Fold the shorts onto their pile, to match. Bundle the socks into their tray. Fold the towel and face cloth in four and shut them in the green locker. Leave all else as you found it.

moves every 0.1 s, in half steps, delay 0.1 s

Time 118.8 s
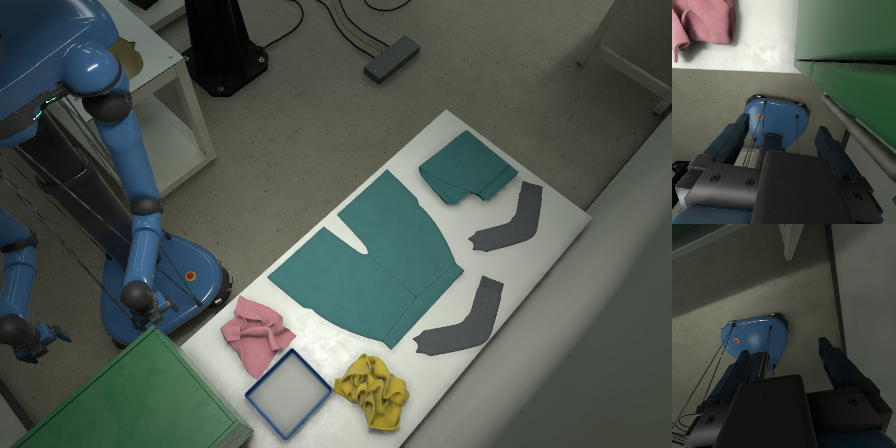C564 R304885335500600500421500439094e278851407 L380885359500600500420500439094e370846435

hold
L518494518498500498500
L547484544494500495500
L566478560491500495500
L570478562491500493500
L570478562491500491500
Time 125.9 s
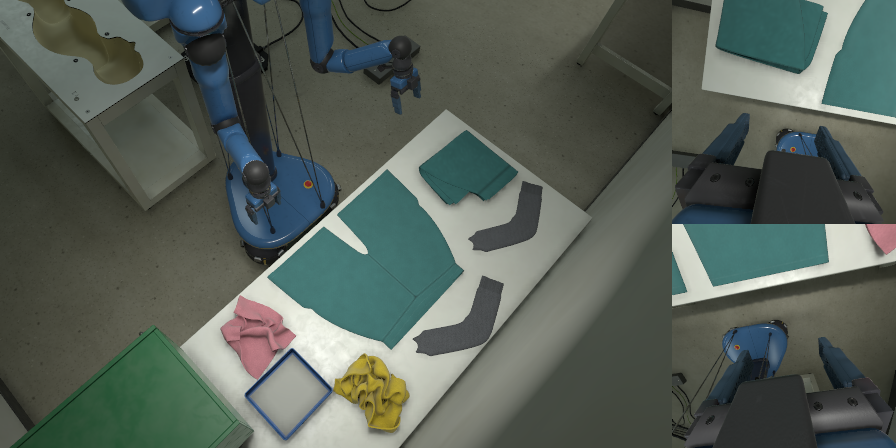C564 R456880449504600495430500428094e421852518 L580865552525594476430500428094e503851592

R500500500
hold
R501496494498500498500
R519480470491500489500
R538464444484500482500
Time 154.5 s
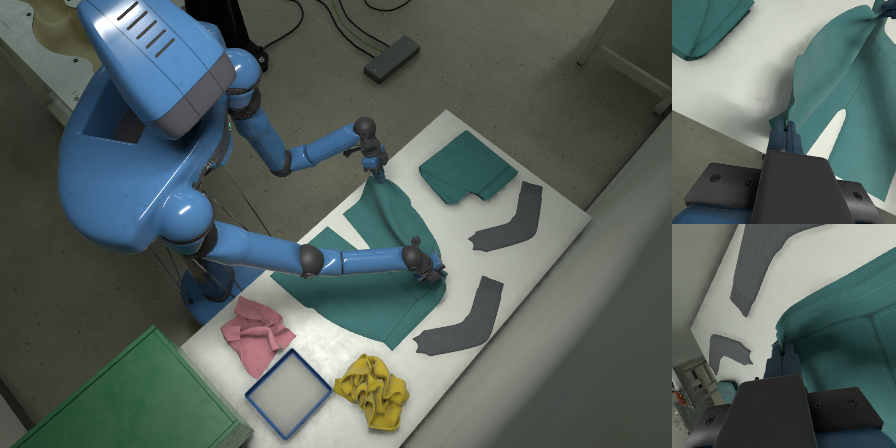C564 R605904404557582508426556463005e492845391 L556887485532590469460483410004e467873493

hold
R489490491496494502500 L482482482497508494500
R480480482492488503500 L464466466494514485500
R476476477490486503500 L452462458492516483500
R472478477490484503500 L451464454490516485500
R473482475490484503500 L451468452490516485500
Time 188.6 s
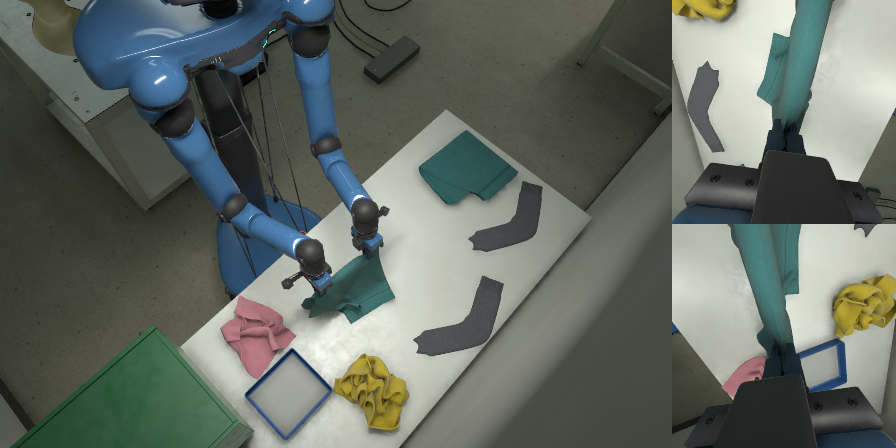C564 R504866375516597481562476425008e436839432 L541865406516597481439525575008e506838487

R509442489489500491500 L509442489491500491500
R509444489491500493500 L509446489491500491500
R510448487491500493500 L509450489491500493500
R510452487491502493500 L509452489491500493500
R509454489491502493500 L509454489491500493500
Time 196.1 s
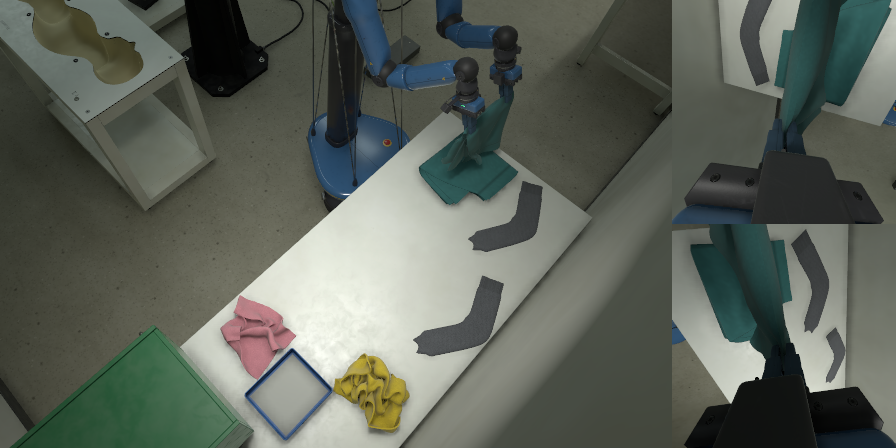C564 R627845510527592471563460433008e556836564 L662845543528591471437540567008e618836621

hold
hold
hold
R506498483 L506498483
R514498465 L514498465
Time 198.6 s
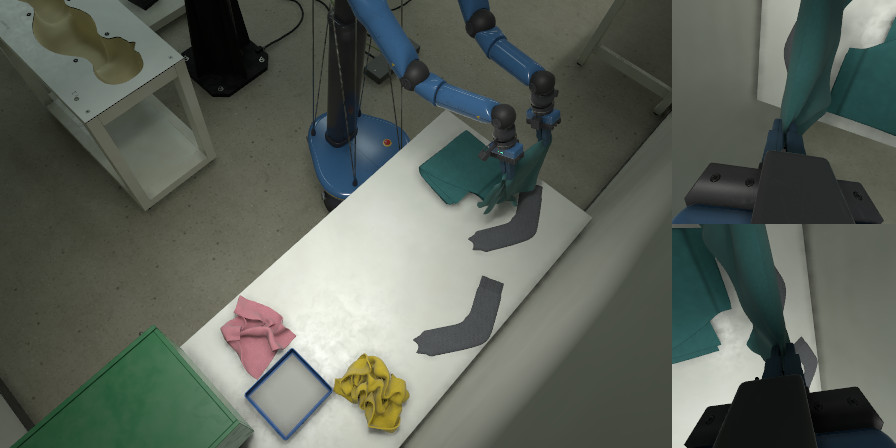C564 R655851470533588465560452436008e576813541 L691851503532588465440548564008e635808594

R502498502
hold
L500498500
hold
hold
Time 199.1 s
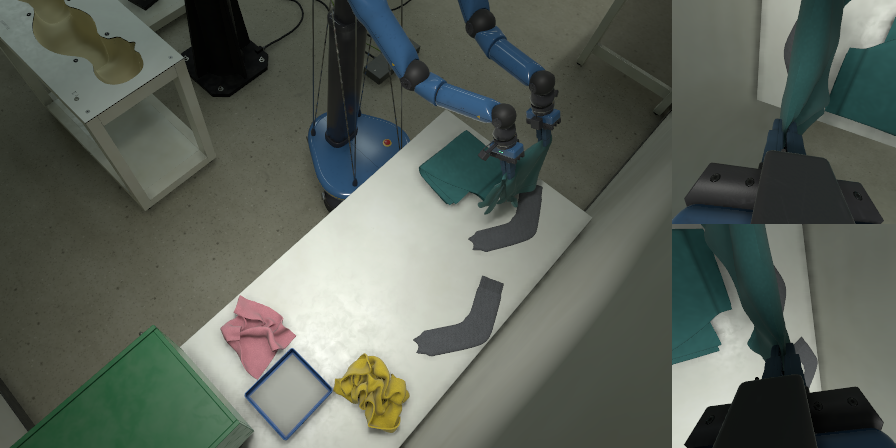C564 R656851470533588465560452436008e576813541 L691851502532588465440547564008e635808594

hold
hold
hold
hold
hold
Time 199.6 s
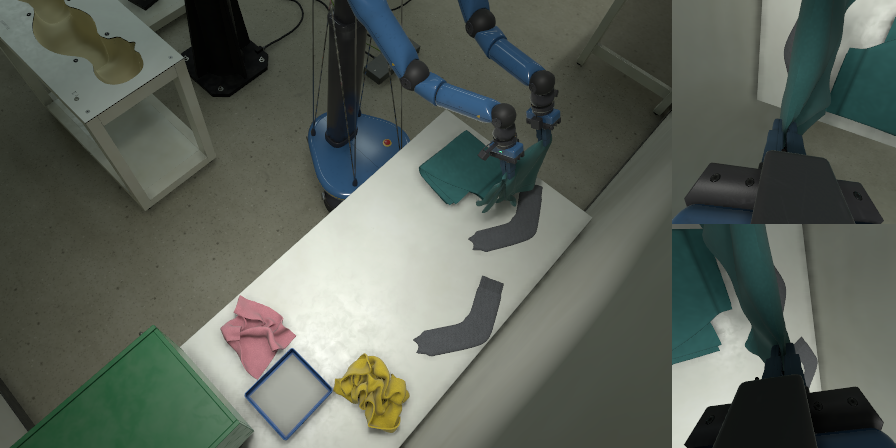C564 R656851470533588465560452436008e576813541 L691851502532588465440548564008e635808594

hold
R496510504498502500500 L496510502498500498500
R492520503496502498500 L494522503496500498500
R491522507496500498500 L491524509496502498500
R489520509496500498500 L489518511496502496500
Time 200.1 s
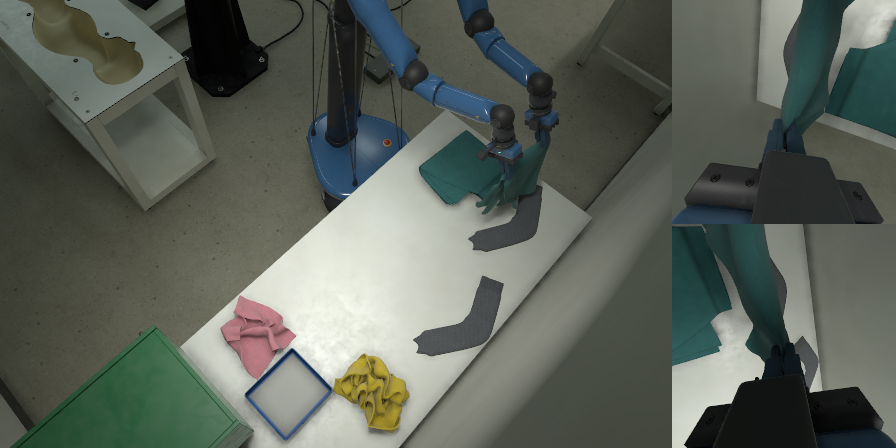C564 R655854470533587464559451436008e574816542 L690854503533587464440549564008e634811596

R486518515496500498500 L486514515496500496500
R482514518496500496500 L484514518496500498500
R480514520 L479514522496500498500
R479514522496500498500 L479514522496500498500
R479516522496500498500 L479516522496500496500
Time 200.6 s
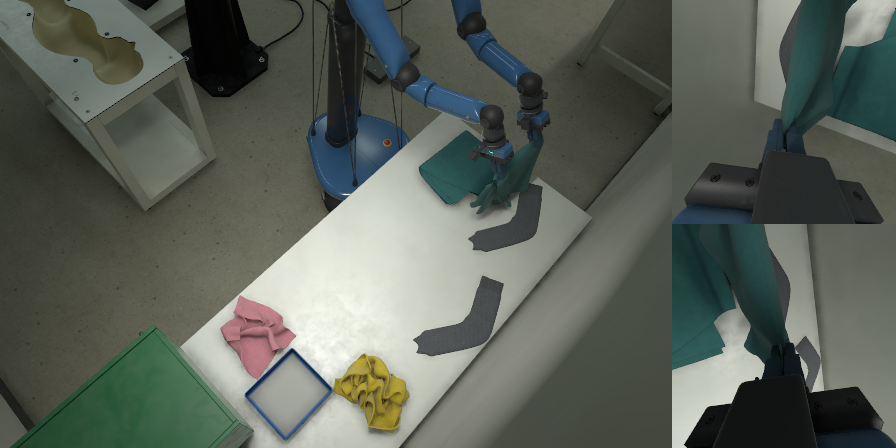C564 R651859474535585461558448437008e568824548 L686859507536585461442553562008e629820602

R479518522496500498500 L479518522496500496500
R481520522496500496500 L479520522496500498500
R479522522496500496500 L479522522496500498500
R479522522496500498500 L479522522496500496500
R479522524496500498500 L479522524496500496500
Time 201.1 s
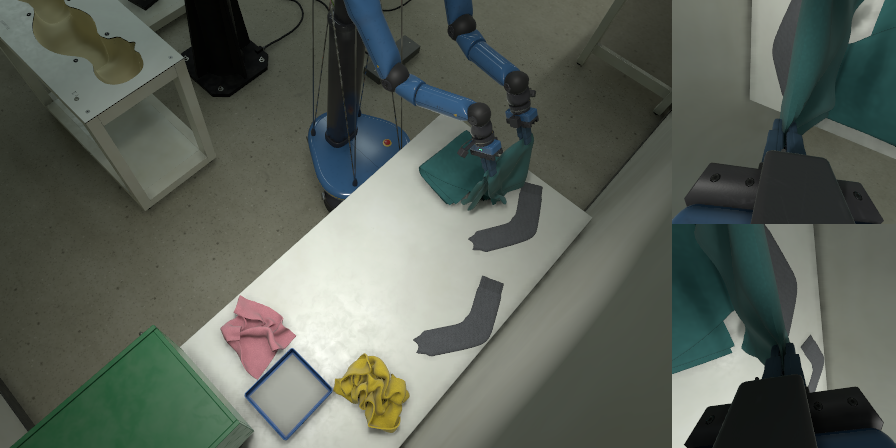C564 R645865480538583459556444439008e561831555 L680865513538583458444556561008e624828610

R477524524496500496500 L479524524496500498500
R477526524496500496500 L477526526496500498500
R477526526494500495500 L475526525494500495500
R475526527494500495500 L475526525494500495500
R475526527494500495500 L477528526494500495500
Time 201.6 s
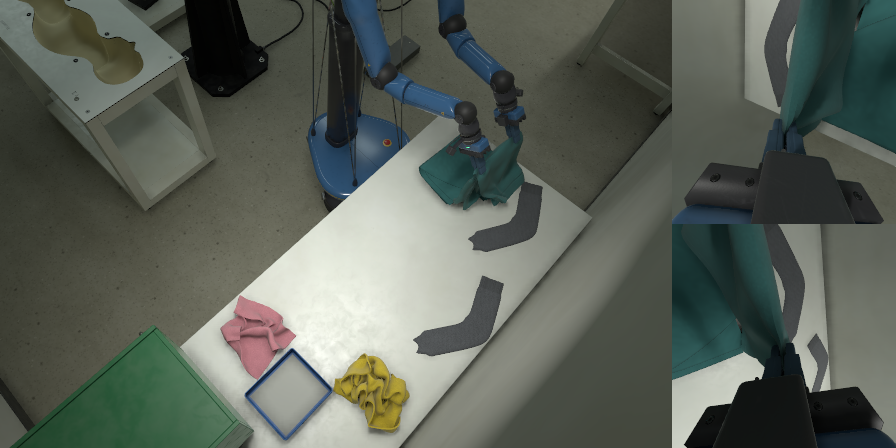C564 R639872487541580455554440441008e552838563 L674872520541580455446561558008e618835620

R477528526494500495500 L477528526494500495500
R477530526494500495500 L475528525494500495500
R475530525494500495500 L475528525495500493500
R475528525494500495500 L477530526495500493500
R475530525494500495500 L477530526494500495500
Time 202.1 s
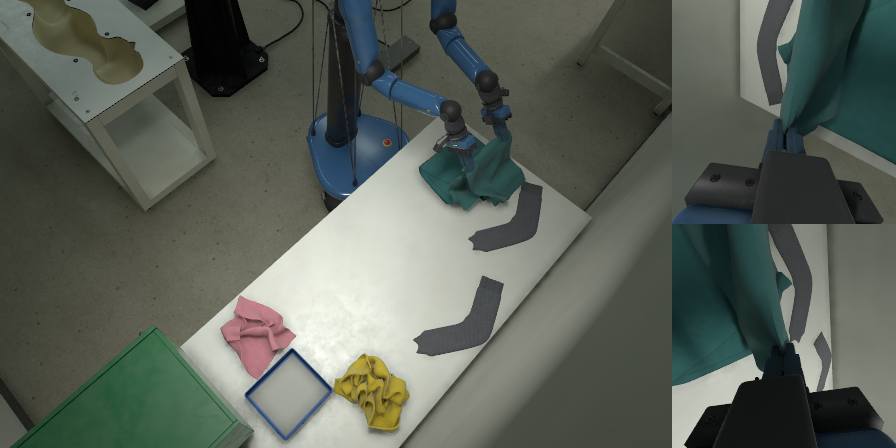C564 R631881495544575451551434445007e541842571 L667881528545575451450567555007e612841631

R477530526495500493500 L477530526494500495500
R479530524495500493500 L477532526494500495500
R479532524494500495500 L477532524494500495500
R477532524494500495500 L479530522494500495500
R477532524494500495500 L479530522494500495500
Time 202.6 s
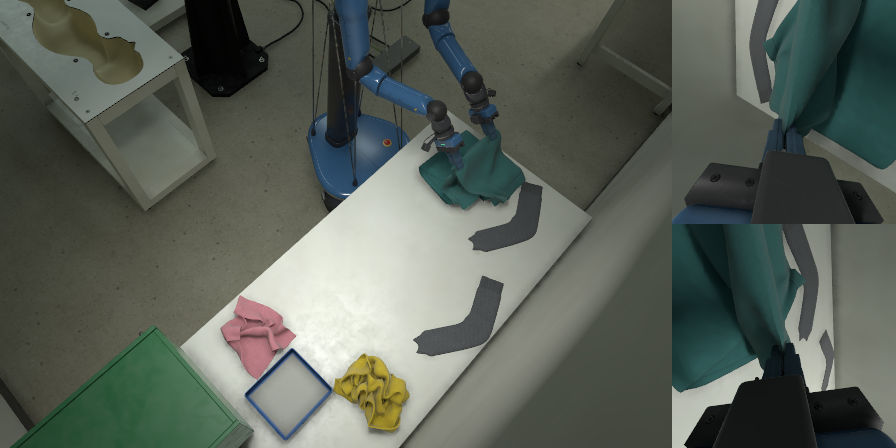C564 R625890502548570448548429448007e532845579 L661890534548570448452571552007e607844641

R479530522496500496500 L479530522496500496500
R480528520496500496500 L479528522496500496500
R482526520494500495500 L481526522494500495500
R482526520 L481528522494500495500
R482526520496498496500 L482526520
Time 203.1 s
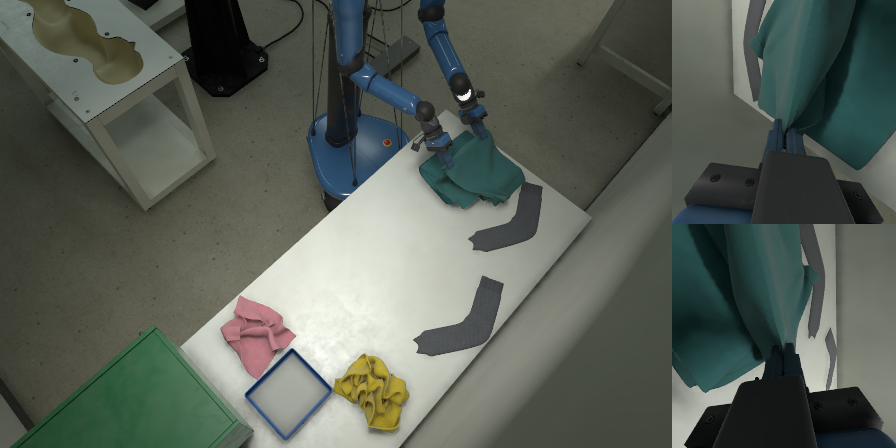C564 R620897507550567445545426451007e525845584 L656897540551566445455575549007e604845649

R482524520496500496500 L484524518496500498500
R484524518496500496500 L484524518496500496500
R484522516496500498500 L484522516496500496500
R484520516496500498500 L484520516496500498500
R484520516496500496500 L484520516496500498500
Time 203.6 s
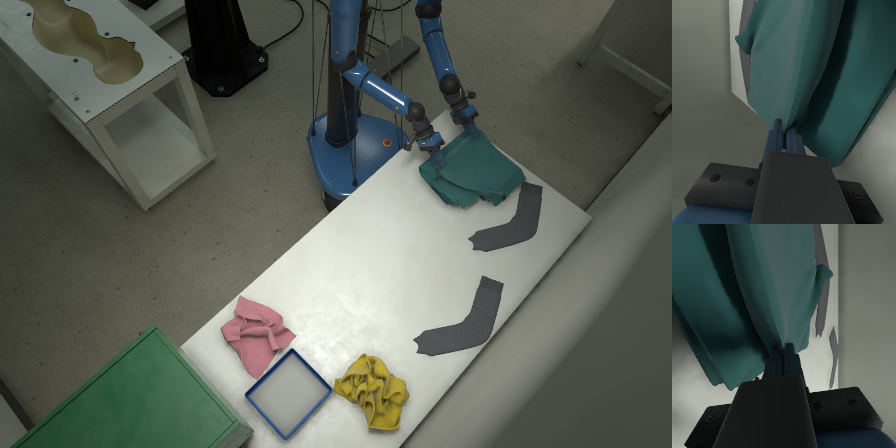C564 R616904512552563443543423453007e520845587 L651904545553563443457578546007e603845654

R486520517496500496500 L484520516496500496500
R486518517496500498500 L484520516496500496500
R484518516496500498500 L484518516496500498500
R484516516496500496500 L486516517496500498500
R486514515496500496500 L488514517496500498500
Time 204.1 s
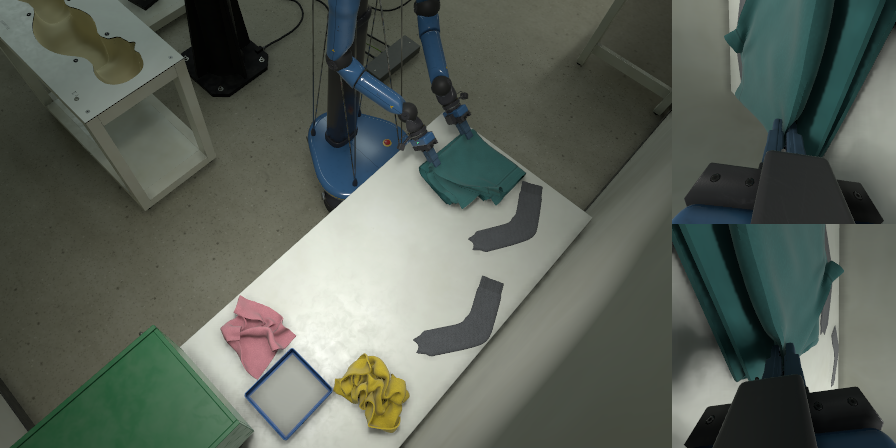C564 R611909516554560441540420456007e515845590 L647909549555559441460581543007e602846658

R491508509 L491508509
R498502504
hold
hold
hold
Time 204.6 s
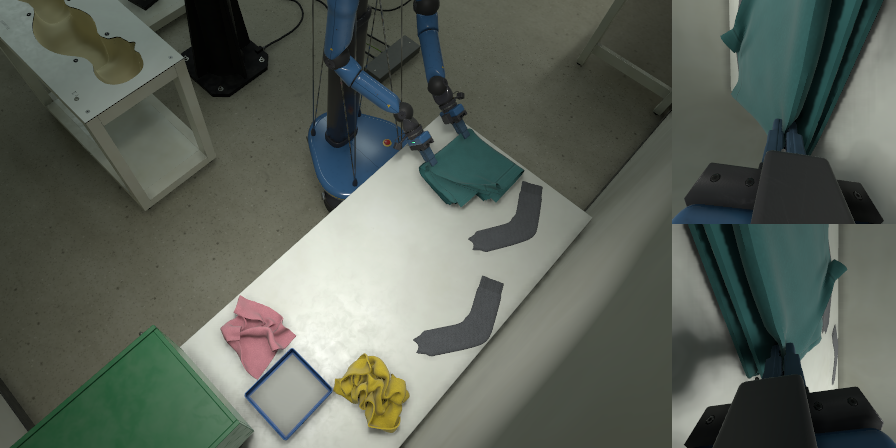C564 R610911518555558440539419457007e514845590 L645911550555558440461582542007e602846659

hold
R500500500
R500500498
hold
R500500500
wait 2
R500502500500498500511 L500502502500500498511
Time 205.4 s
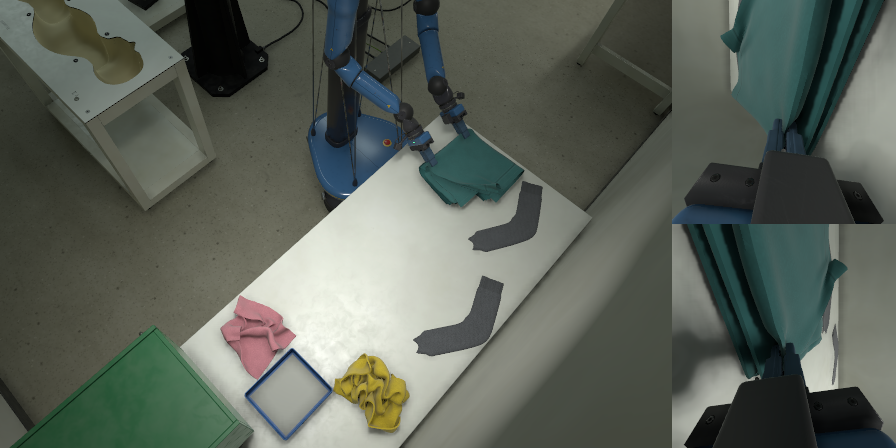C564 R610911518555558440539419457007e515845590 L645911550555558440461582542007e602846659

R500504500498498502525 L502504500500500498524
R502500498 L502500498
R502494496500500500533 L502496498502500502533
R504490496 L504492498
R498496500 L502492500500500500500
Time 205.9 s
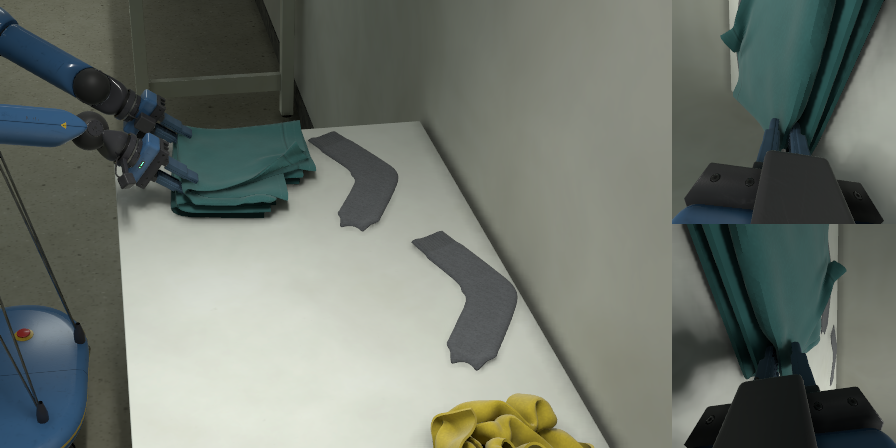C534 R436771683581557513556418510039e322707643 L428771730581558513443582491036e313707753

R485500497 L486498498
R468498494 L466500495
R449494492 L446498492
R441488490500500500520 L436492493501500502521
R450470485499500507500 L447468498499500507500
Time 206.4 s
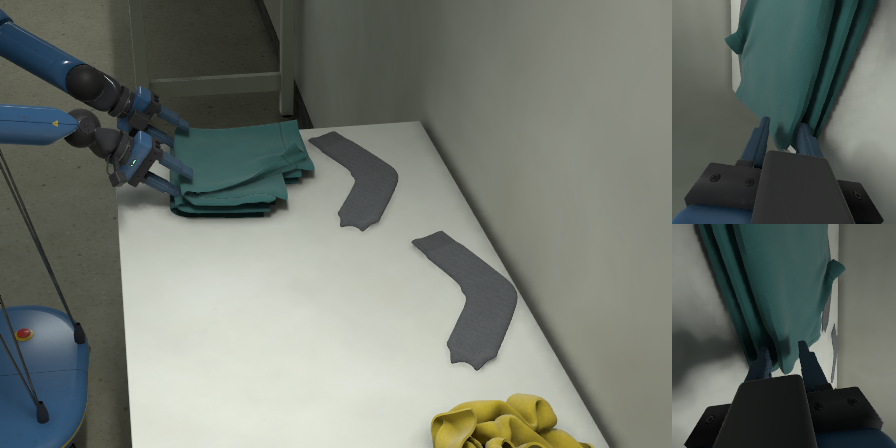C534 R428770681580558513557419510040e314705638 L420770729580558513443582491040e306707757

R468448481497500515500 L462448506497498515500
R481440481497500520500 L476440510498500521500
R490440480497500524500 L486440516497500524500
R502438479496500527500 L494438523496500527500
R514436479495500530500 L505436527495500530500
